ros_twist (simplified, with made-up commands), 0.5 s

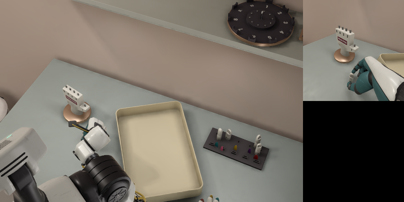R 484 -336 859, 39 31 -87, 62 -78 0, 16, tips 15 24 125, 15 69 126, 7 43 74, -10 41 66, -22 39 59. Base. Camera -482 25 2290, 51 -37 -78, -59 -81 -1

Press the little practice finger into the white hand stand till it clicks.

twist: {linear: {x: -0.002, y: -0.002, z: 0.000}, angular: {x: 0.33, y: -0.42, z: 0.02}}
gripper: {position: 0.017}
thumb: {thumb_x: 0.000, thumb_y: 0.000, thumb_z: 0.000}
index: {index_x: 0.000, index_y: 0.000, index_z: 0.000}
middle: {middle_x: 0.000, middle_y: 0.000, middle_z: 0.000}
ring: {ring_x: 0.000, ring_y: 0.000, ring_z: 0.000}
little: {little_x: 0.000, little_y: 0.000, little_z: 0.000}
cmd_vel: {linear: {x: 0.000, y: 0.000}, angular: {z: 0.000}}
